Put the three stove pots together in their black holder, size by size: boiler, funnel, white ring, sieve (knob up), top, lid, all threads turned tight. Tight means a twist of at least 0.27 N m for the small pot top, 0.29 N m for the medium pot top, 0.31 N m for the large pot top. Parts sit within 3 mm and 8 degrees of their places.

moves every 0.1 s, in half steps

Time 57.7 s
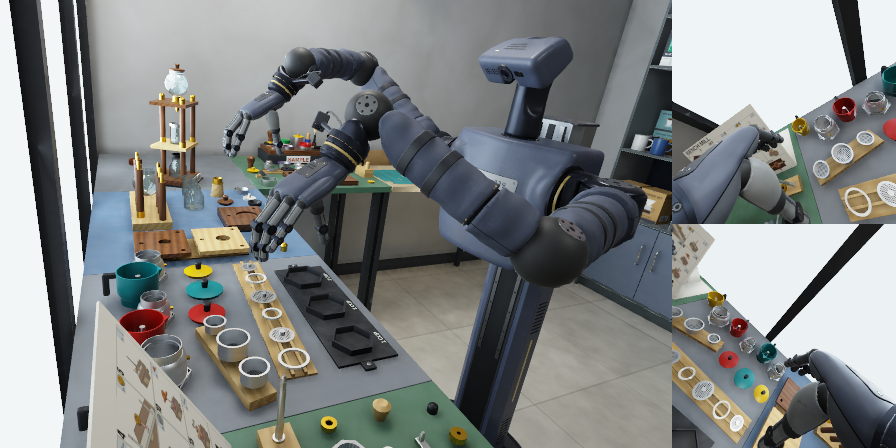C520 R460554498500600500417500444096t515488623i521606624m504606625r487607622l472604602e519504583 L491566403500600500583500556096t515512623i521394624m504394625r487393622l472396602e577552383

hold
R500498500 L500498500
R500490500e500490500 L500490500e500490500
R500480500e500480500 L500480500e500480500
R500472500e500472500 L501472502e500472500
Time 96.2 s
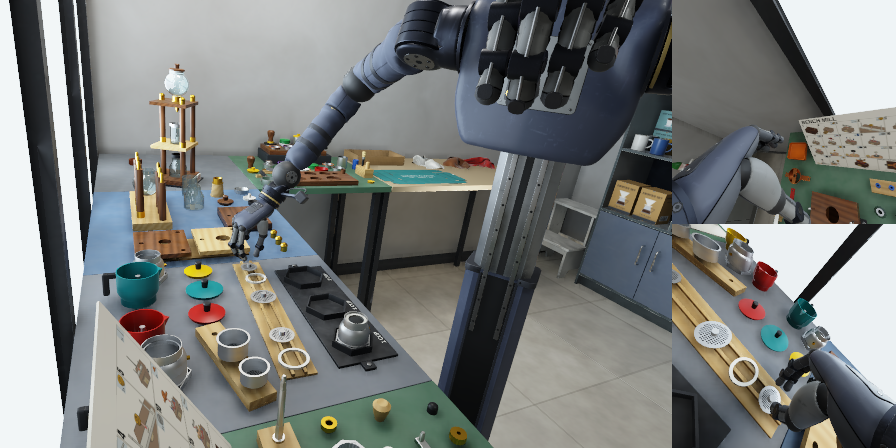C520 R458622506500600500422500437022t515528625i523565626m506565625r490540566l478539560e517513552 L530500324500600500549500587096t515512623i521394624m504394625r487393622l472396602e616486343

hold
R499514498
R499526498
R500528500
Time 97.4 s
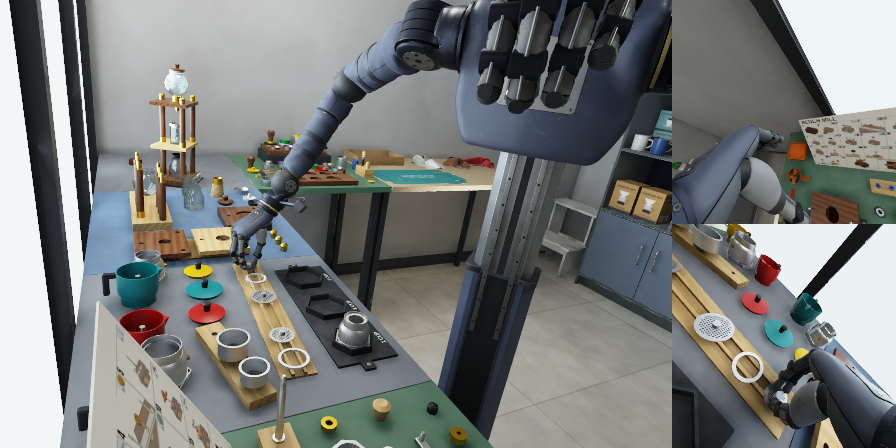C520 R458628506500600500422500437014t515532625i524561626m506561626r490540566l478539560e511514549 L530500324500600500549500587096t515512623i521394624m504394625r487393622l472396602e616486343

Rt500506500m500494500
Rt500505500m500494500
Rt500505500m500494500
Rt500506500m500494500
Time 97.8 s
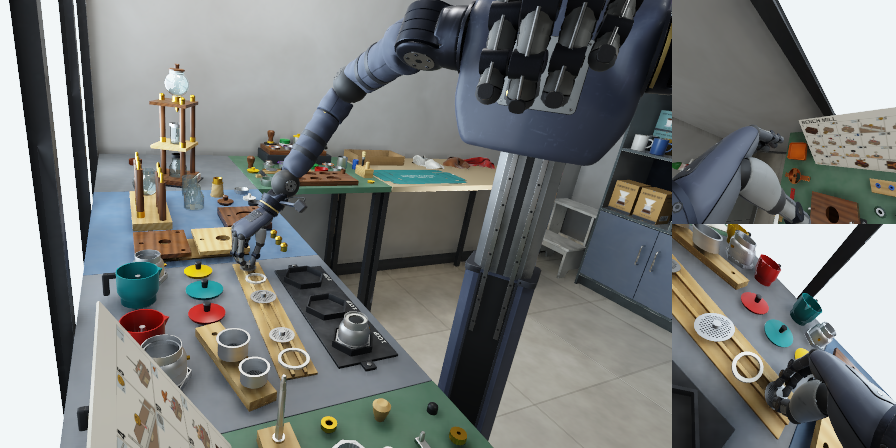C520 R458627506500600500422500437008t515536625i524564626m506555626r490540566l478539560e511514549 L530500324500600500549500587096t515512623i521394624m504394625r487393622l472396602e616486343

Rt500504498i500497499m500498498l500500499
Rt501508497i500495499m500497498r500500498l501500498
Rt501513495i499491498m499494497r500500497l501500497
R502496499t501508498i499493499m500496499
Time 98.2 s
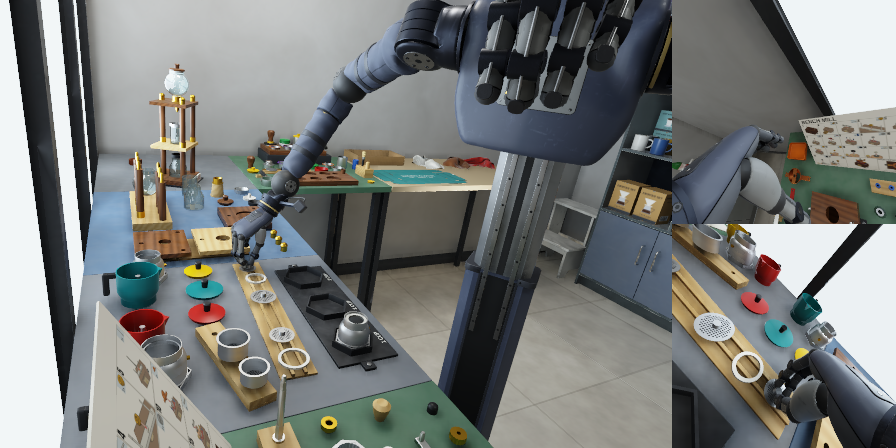C520 R458628506500600500422500437000t515541624i524561626m506551624r490540564l479539558e511514549 L530500324500600500549500587096t515512623i521394624m504394625r487393622l472396602e616486343

R511476491500498500500t501506499i499494499r500500497l501500497
R520454479500494500500t501504499i499495499m501500500r500500497
R541450460500486500500l500500498
R559460441500480500500r500501498l500501498
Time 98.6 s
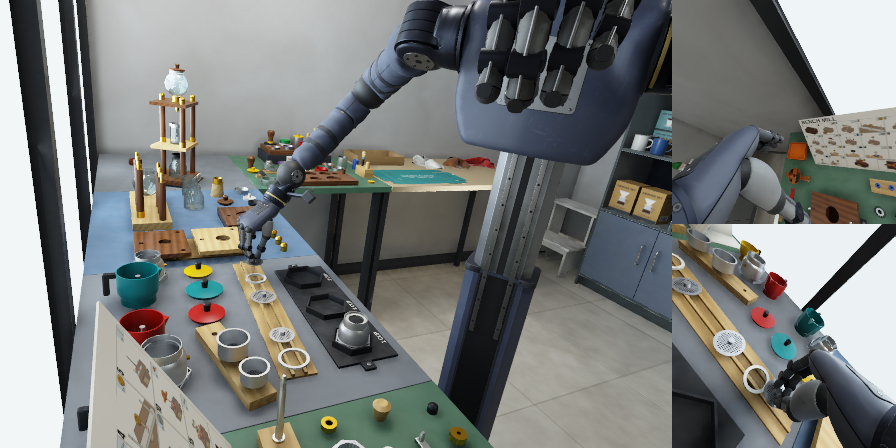C520 R462620501500600500426500433001t515540624i524561626m507550624r490540561l479539555e525517552 L530500324500600500549500587096t515512623i521394624m504394625r487393622l472396602e616486343

R566474429500478500500t501506498m499499499
R566484427500476500500t501505499m499499500r500501498
R568490425500476500500l500501499
R571490426499476498500
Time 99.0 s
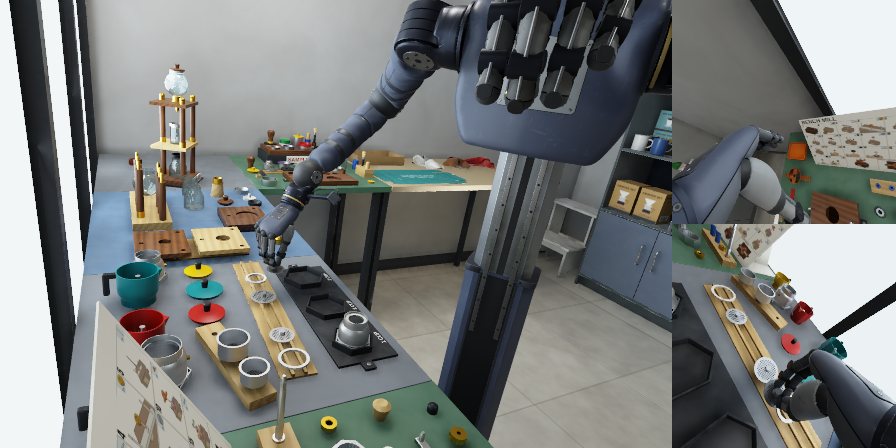C520 R479616484500600501440500420001t515540624i524561626m506550625r490541559l479541553e536522552 L530500324500600500549500587096t515512623i521394624m504394625r487393622l472396602e616486343

R571488426499476498500
R571486426500476500500r500500501l500500501
R571488426500478500500
R571488426499478498500
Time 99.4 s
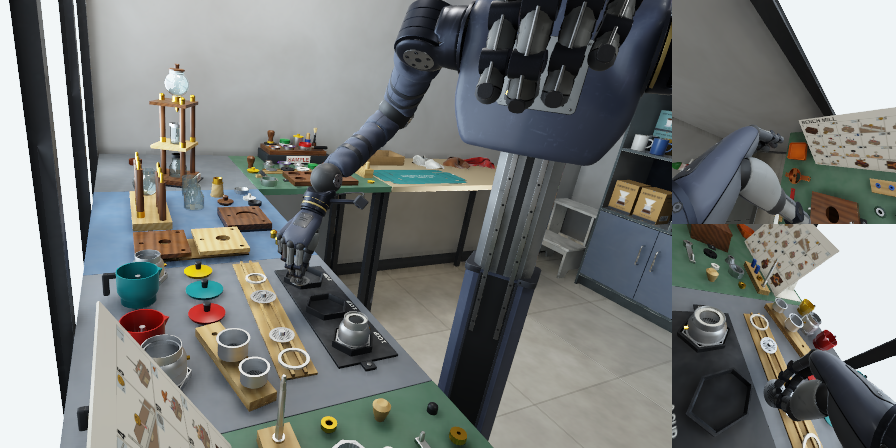C520 R494613468500600501455500411001t515540625i524561626m506550625r490541560l478541554e543528549 L530500324500600500549500587096t515512623i521394624m504394625r487393622l472396602e616486343

R569488427499476498500
R569488427499476498500e518534476
R570488429499476498500
R570488429500476500500
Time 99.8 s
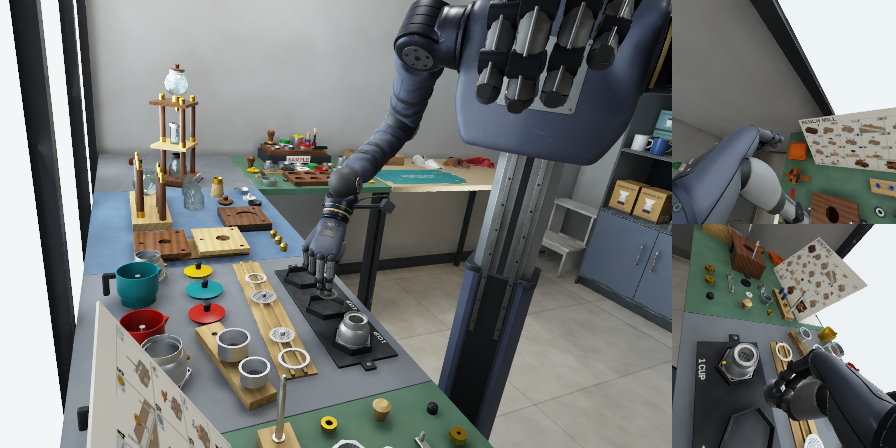C520 R510610452500600500472500404001t515540625i524561626m506550625r490541560l478541554e547535544 L530500324500600500549500587096t515512623i521394624m504394625r487393622l472396602e616486343

R569492430500476500500
R564498433499478498500
R549508448499484498500
R531516464500490500500t502505498i499495498
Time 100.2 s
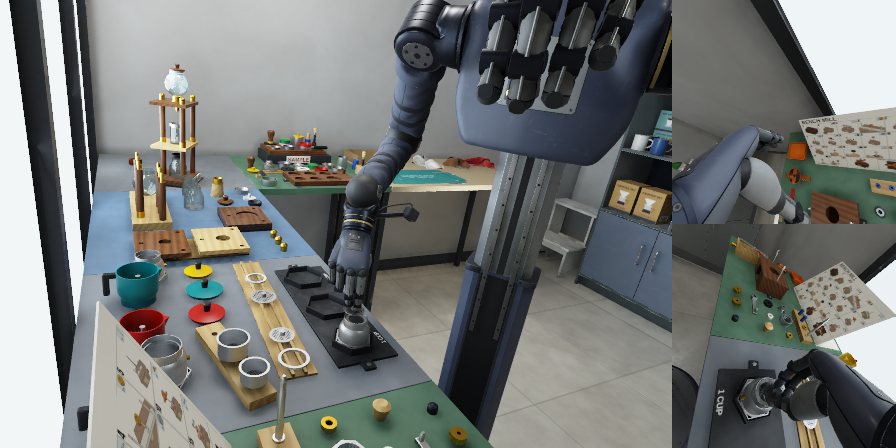C520 R522611439500600500486500401001t515540625i524561626m506550625r490541560l478541554e548543536 L530500324500600500549500587096t515512623i521394624m504394625r487393622l472396602e616486343

R518514483500494500500
hold
hold
hold
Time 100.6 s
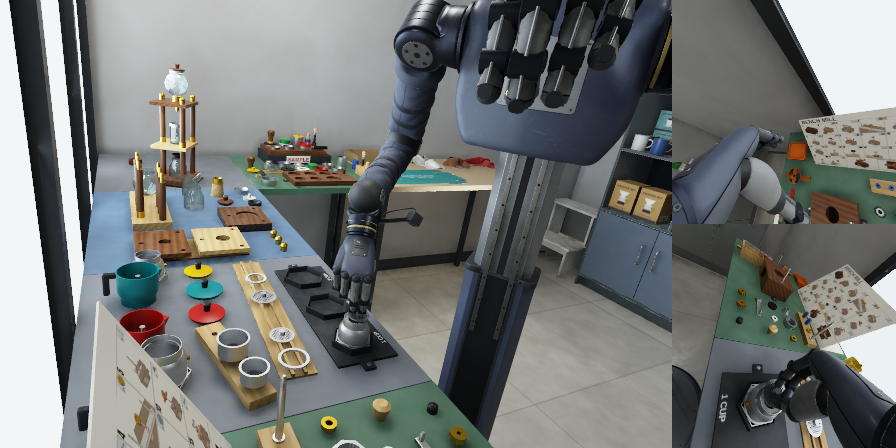C520 R523612438500600500488500401001t515540624i524561626m506550625r490541560l478541554e549545535 L530500324500600500549500587096t515512623i521394624m504394625r487393622l472396602e616486343

hold
hold
R498502504
R497504507
R497508507
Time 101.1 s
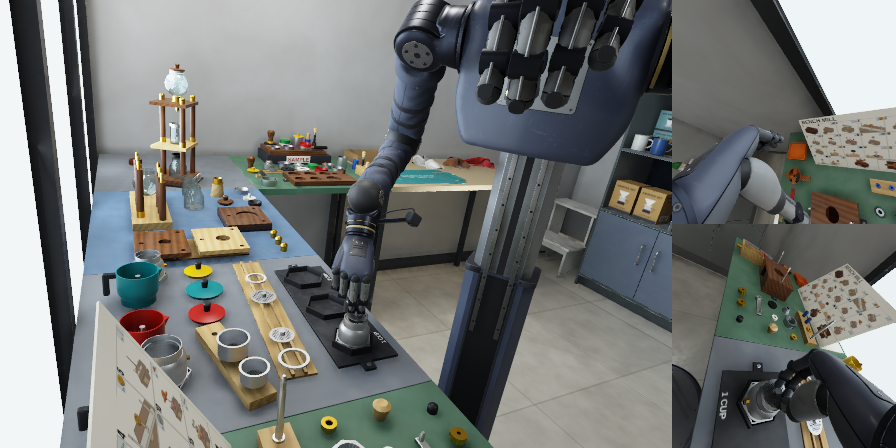C520 R523613439500600500488500401001t515540624i524561626m506550625r490541560l478541554e548544535 L530500324500600500549500587096t515512623i521394624m504394625r487393622l472396602e616486343

R498508504
R498510501
R500510500
R500510500
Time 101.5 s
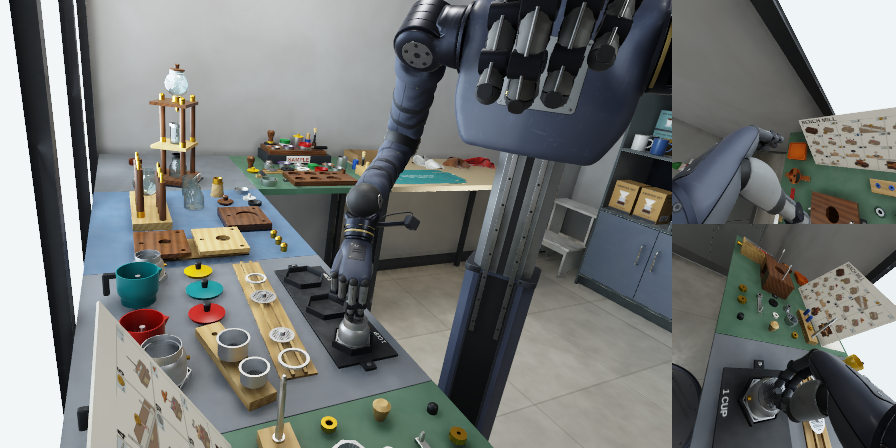C520 R523615439500600500488500401001t515540624i524561626m506550625r490541560l478541554e548544535 L530500324500600500549500587096t515512623i521394624m504394625r487393622l472396602e616486343

R500510500
hold
R501500502i499495499
Rm500499499r500501499l501500499
hold
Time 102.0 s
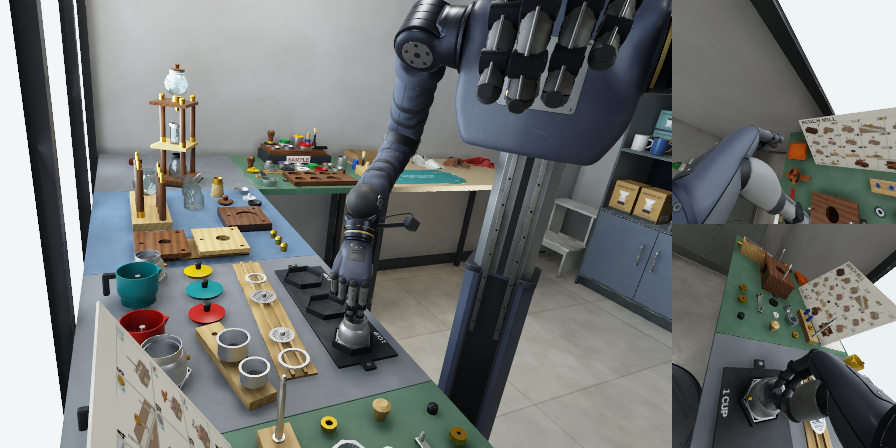C520 R523615439500600500488500401001t515540624i524561626m506550625r490541560l478541554e548544535 L530500324500600500549500587096t515512623i521394624m504394625r487393622l472396602e616486343

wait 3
Rt501504499i500496499
R500500500t500501500i500499500
Rt500499500i500501500m500501500
Rt500498500i499503500m500503500
R500500500t500496500i500504500m500504500
Rt500494500i500506500m500508501r500500501l500500501
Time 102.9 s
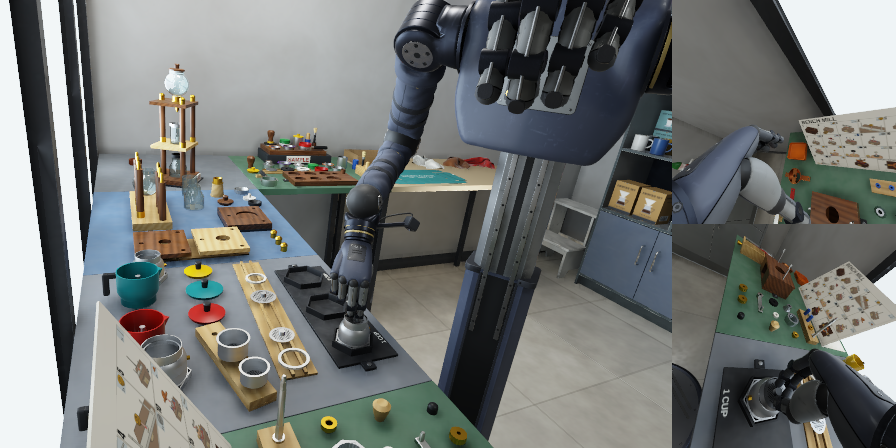C520 R523615439500600500488500401004t515538624i523563626m506551624r490542559l479541553e548544535 L530500324500600500549500587096t515512623i521394624m504394625r487393622l472396602e616486343

Rt500486500i500514499m500517501r500500502l500499502
Rt500479500i500524498m500523501l500498503
Rt500471500i500527499m500527501r500500502l500498503
R501502502500500500500t500461499i500531499m500528501r499500502l500499503
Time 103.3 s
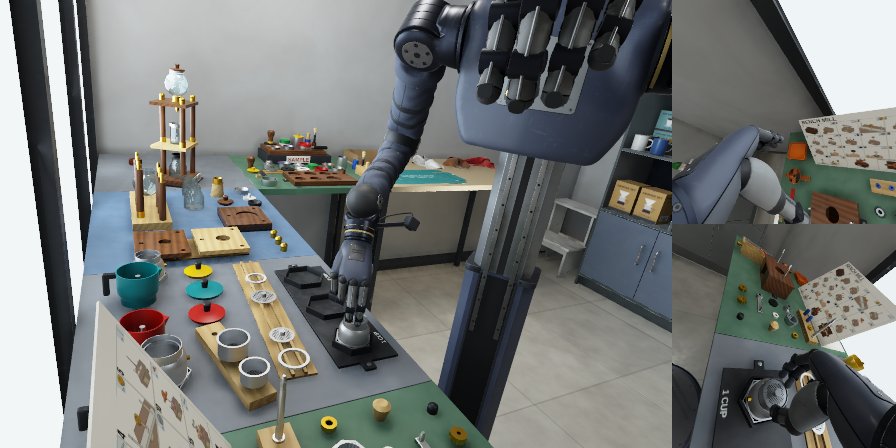C520 R523615439500600500488500401046t515518625i524586625m506574625r490542561l479539556e548544535 L530500324500600500549500587096t515512623i521394624m504394625r487393622l472396602e616486343

Rt500478499i500513500m500525500
R500500500t500491499i500501500m500512499r500500502
Rt500501500i500495501m500503499r500500502l500500502
Rt500502501
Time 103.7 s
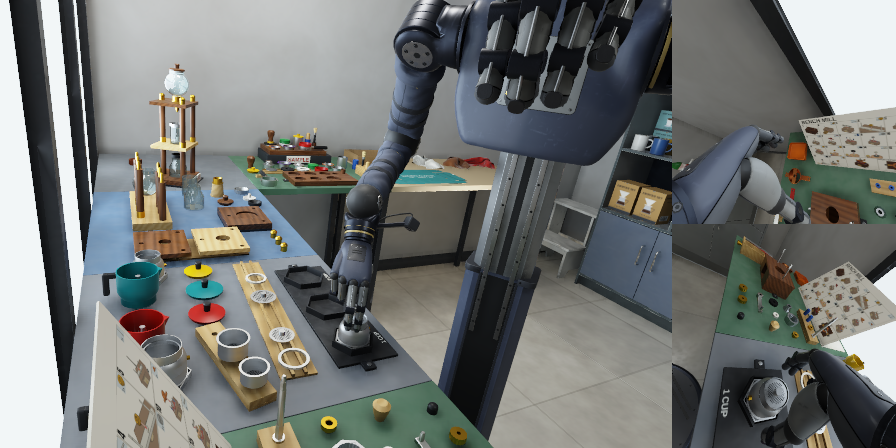C520 R523615439500600500488500401085t515497624i523597625m506597625r490542563l478539558e548544535 L530500324500600500549500587096t515512623i521394624m504394625r487393622l472396602e616486343

Rr500499501
Rr500499501
R497490499
R491466494r500499501
